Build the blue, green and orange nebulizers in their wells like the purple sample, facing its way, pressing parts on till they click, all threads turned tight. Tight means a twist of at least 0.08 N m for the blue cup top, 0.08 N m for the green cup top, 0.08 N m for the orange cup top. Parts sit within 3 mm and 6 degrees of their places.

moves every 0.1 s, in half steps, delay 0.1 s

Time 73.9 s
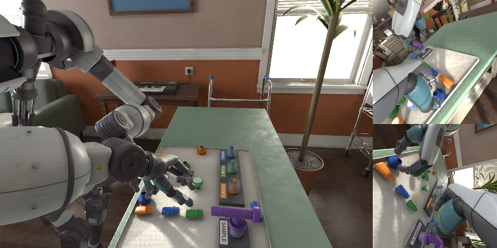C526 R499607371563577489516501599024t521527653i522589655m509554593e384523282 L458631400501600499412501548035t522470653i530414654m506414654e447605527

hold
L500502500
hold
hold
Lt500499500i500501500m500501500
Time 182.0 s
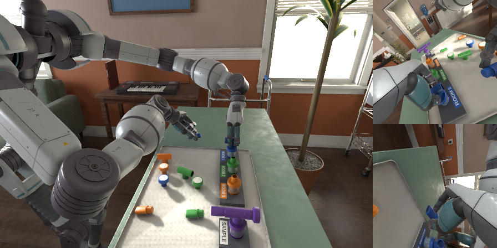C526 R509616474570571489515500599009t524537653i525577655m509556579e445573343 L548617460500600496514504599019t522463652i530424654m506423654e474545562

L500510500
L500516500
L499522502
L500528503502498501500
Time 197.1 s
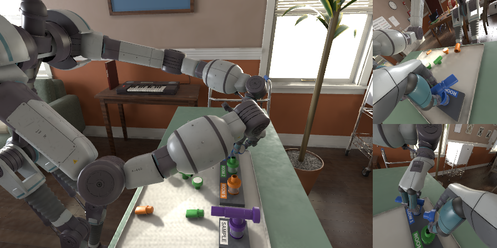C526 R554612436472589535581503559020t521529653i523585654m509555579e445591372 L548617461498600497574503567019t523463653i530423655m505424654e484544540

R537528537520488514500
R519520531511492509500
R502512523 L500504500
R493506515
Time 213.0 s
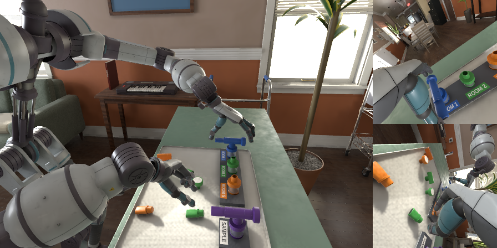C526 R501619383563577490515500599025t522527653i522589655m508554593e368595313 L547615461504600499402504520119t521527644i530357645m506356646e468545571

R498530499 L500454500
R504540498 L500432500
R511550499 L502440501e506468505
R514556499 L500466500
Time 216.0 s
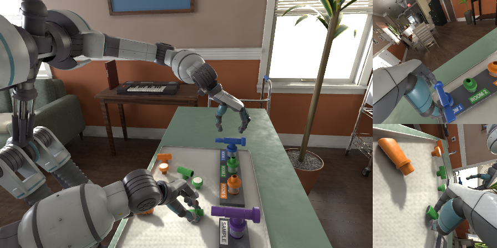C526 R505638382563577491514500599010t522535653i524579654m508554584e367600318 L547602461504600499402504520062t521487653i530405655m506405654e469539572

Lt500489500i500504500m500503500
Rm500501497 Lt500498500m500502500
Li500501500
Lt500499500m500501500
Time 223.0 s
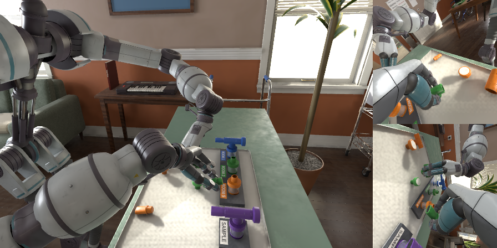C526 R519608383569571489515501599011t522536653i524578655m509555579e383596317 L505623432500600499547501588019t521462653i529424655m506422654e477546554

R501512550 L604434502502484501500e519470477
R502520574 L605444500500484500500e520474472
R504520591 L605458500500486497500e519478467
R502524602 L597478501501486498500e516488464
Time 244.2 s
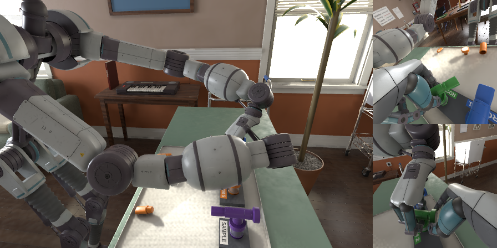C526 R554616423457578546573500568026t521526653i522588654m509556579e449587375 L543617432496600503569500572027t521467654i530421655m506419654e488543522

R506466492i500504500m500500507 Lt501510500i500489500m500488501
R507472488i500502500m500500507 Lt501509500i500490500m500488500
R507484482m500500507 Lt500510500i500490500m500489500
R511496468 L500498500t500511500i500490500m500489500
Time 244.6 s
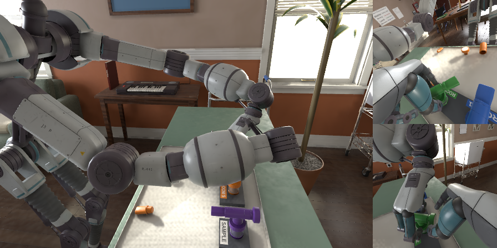C526 R555610421458578546573500568034t521521653i522595655m509555588e451585374 L543617432496600503569500572054t521479653i530405655m506404654e488543522

R518500453 L500494500500496500500t500511500i500490500m500489500
R525500435 L500478500500486500500t500511500i500489500m500489500
R528500425 L500462500500476500500t500511500i500489500m500489500
R525500428 L499450502497462500500t500511500i500489500m500489500
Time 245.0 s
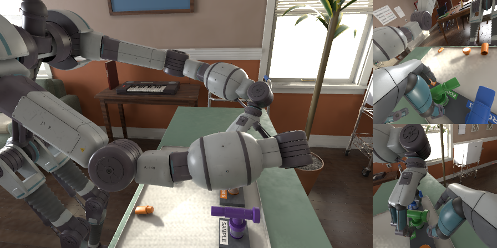C526 R559610412457578546573500568034t521520653i522595655m509555592e454579371 L543615432496600503566500575081t521492653i530392655m506390654e488543524

R518500440498500499500 L499450504497452500500t500511500i500489500m500489500e487478577
R498500458494496495500 L497462507498444499500t500511500i500491500m500489500e483478584
R478498470489494491500 L496474505497440497500i500493500m500493500e479482583
R452498474484490485500 L496482505497438497500m500498500e475484578
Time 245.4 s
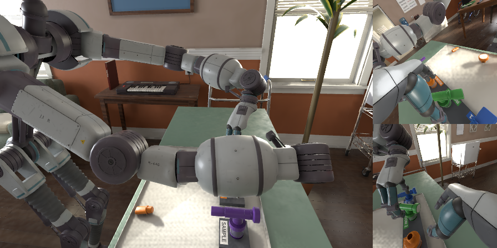C526 R562610399458578545573499569034t521520653i522595655m509555592e458572366 L543606433496600501539500592110t521507653i530377655m506376654e486538538

R426498474479486478500 L497480503497436497500e476478571
R407496471476482473500 L496480502497436497500e480470563
R395498471474480471500 L495484503497438497500e483466556
R392498471476478470500 L496486505497440497500e486460546
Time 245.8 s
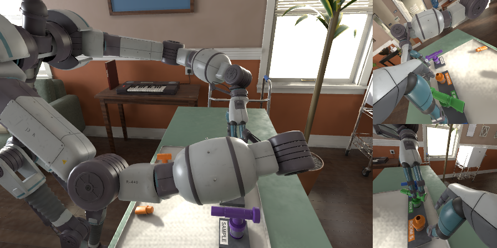C526 R549610392467590529566499575034t521520653i522595655m509555592e443586357 L543602433498600499494501600116t521510653i530374655m506373654e482533552

R393498470477478468500 L497488503498442496500e487476536
R394498468478480470500 L496498502500444497500e485504524
R390500467480480468500 L496514502500446497500
R390500467481478466500 L497520500500454497500
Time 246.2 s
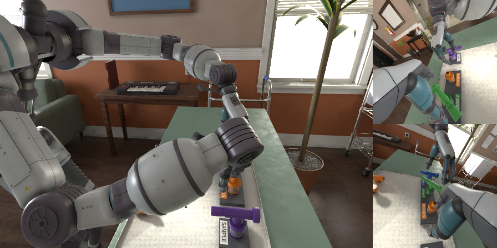C526 R527610385487599508554500584034t521520653i522595655m509555592e421598343 L542599434500600497453503588116t521510653i530374655m506374654e479529559

R387504470482478465500 L499524502500466497500
R386508479482478465500 L500518500501482498500
R381512488483480463500e352522454 L499510502501492498500
R382518502485480465500e347518466
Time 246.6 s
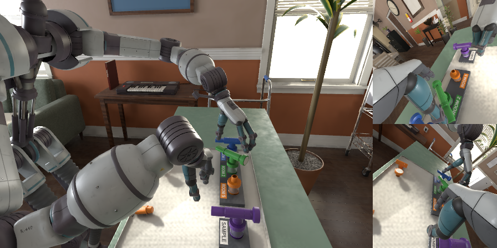C526 R505610379514599494541500591034t521520653i522595655m509555592e394604330 L542603434502600497433504574116t521510653i530374655m506374654e478532560

R386522513488482467500e346508470
R391522520490482468500e346468442
R390528521491482467500e346422411
R390528524492482468500e355396403 L501502498
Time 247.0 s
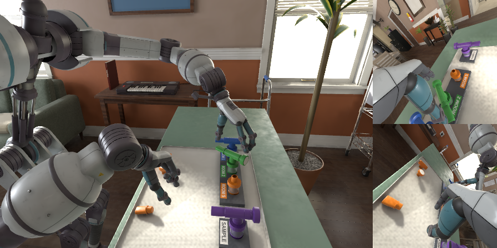C526 R483614381539591488528501596034t521520653i522595655m509555592e362604322 L542603434502600497432504573116t521510653i530374655m506374654e478533560

R400526525494484472500e370414438
R416522524497486475500e394428463
R441516519498490483500e424450479
R464512512498494490500e456474490
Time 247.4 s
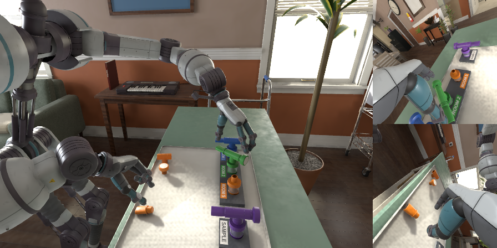C526 R463618386559580489517501598034t521520653i522595655m509555592e335586308 L542603434503600497432504573116t521510653i530374655m506374654e478533560

R486506504499498494500e481490498
R496506502e494496498
Re501498498
hold
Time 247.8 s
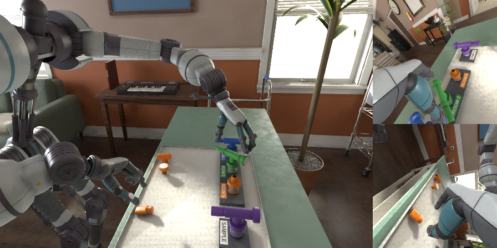C526 R458620388564577490515501599034t521520653i522595655m509555592e329582306 L542604434502600497432504573116t521510653i530374655m506374654e478533560

Rt501502500i500499500 Lt500502499i500498499m500498500
Rt500505500i500495500 Lt500505498i500495498m500495499
L500498500t500508496i500492496m500492497
Rt500504500i500496500 Lt500512495i500486494m500490496
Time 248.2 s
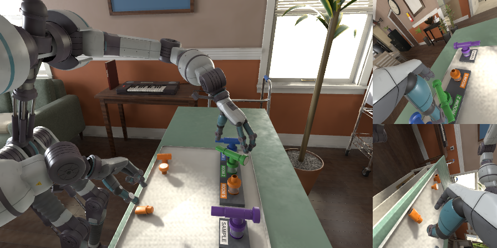C526 R459620388563577490515500599032t521522653i522594655m509555592e329582306 L542604434502600497432504573119t521512652i530375655m505372654e478533560

Lt500512494i500485492m500489494
Rt501507499i501493499m500500498 Lt499511494i500483491m500489493
Rt500501500i500499500m500500501 Lt502511493i500486490m500489492
Rt500503500i500496500m499500500 Lt499507495i500492493
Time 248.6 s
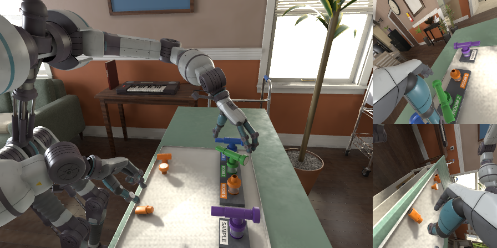C526 R459620388563577490515500599024t521527653i522589654m509555592e329582306 L542603434502600497432504573119t521526646i530360648m505358648e478533560

Rt500498501i500503501m500500501 Lt499504497
Lt499501499
Ri500502500 Li500499499
Rt500499500
hold
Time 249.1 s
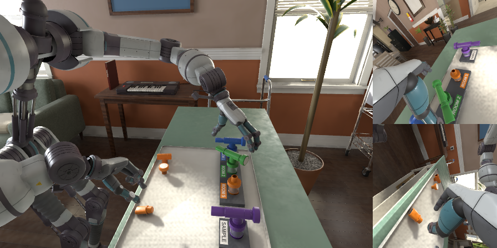C526 R459620388563577490515500599025t521527653i522589655m509554592e329582306 L542603434502600497432504573119t521533641i530351641m505351642e478533560

L500502500
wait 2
L500502500
L500506500
L500514500
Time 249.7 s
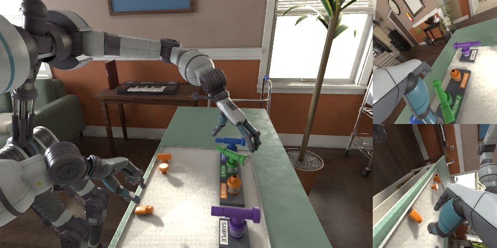C526 R459620388563577490515500599025t521527653i522589655m509554592e329582306 L542604434502600497432504573119t521533641i530351641m505351642e478533560

L500528500
L501540498500498500500
L501544498
L501540498e501514493
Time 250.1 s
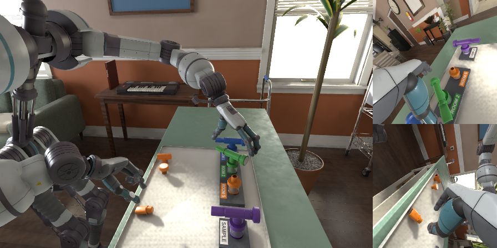C526 R459620388563577490515500599025t521527653i522589655m509554592e329582306 L542609434502600497432504573119t521533641i530351641m505351642e478536559

L498532499
L498520499
L500508500
hold
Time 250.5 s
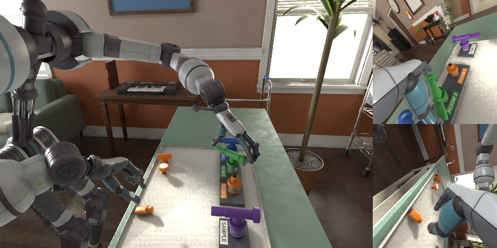C526 R459620388563577490515500599025t521527653i522589655m509554592e329582306 L542616434502600497431504573119t521533641i530351641m505351642e478539558

hold
hold
L500500500500498500500t500498501i500502502m500502502
Lt500495503i500505504m500505504
L498502499t500491505i500508506m500509506
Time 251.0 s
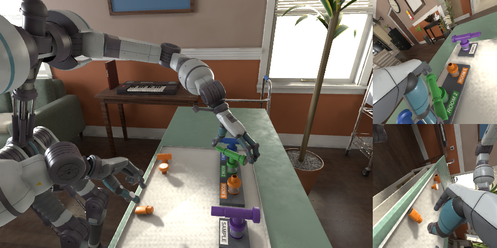C526 R459620388563577490515500599025t521527653i522589655m509554592e329582306 L542616434502600497431504572119t521532641i530352642m505352643e477539558

Lt500490506i500510507m500511507
Li500511507m500511507
Lt500499501i500512507m500511506
Lt500509494i500507504m500511504
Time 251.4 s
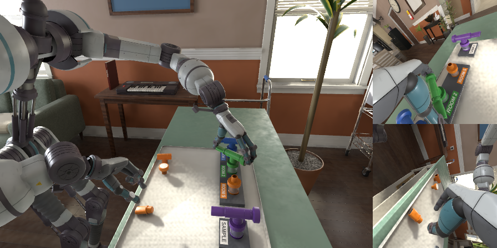C526 R459620388563577490515500599025t521527653i522589655m509554592e329582306 L542616434503600497431504572119t521523647i530363650m505365652e477539558

Lt501502498i500505502m501500500
Lt500495501i499505501
Lt500493503i500504501m500497499
Lt500496502i500504501
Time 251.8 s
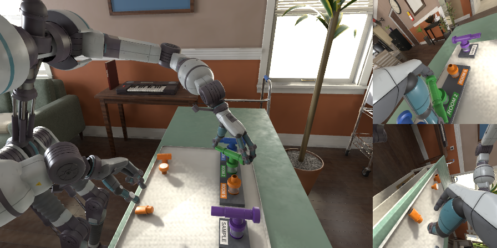C526 R458620388563577490515500599025t521527653i522589655m509554592e329582306 L542615433503600496431505572119t521526645i530365652m506367653e477539558

Li500505501
Lt499498500i499505501
Li499505501
Li499505501
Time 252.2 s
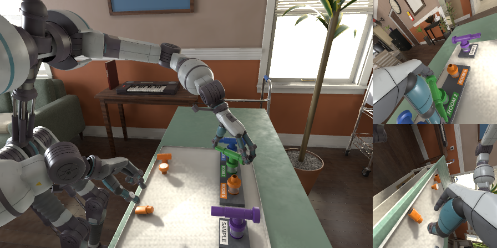C526 R458620388563577490515500599025t521527653i522589655m509554592e329582306 L542615433503600496431505572119t521526645i530366652m506368653e477539558

Li499505501
Li499505501
Li499505501
hold
L500508503502496501500
L500508503502490501500
L500508503503484503500
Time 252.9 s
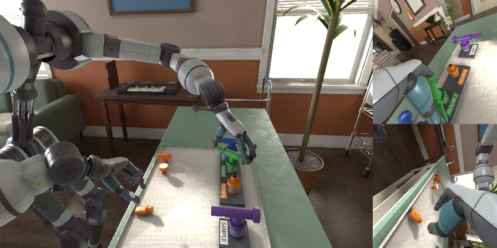C526 R458620388563577490515500599025t521527653i522589655m509554592e329582306 L542615433503600496430505572119t521525645i530366652m506368653e477539558

L500508503503476503500
L499508502502468501500i499505501
L497508500502462501500i499505501
L497508500502460501500i499506501e505518478
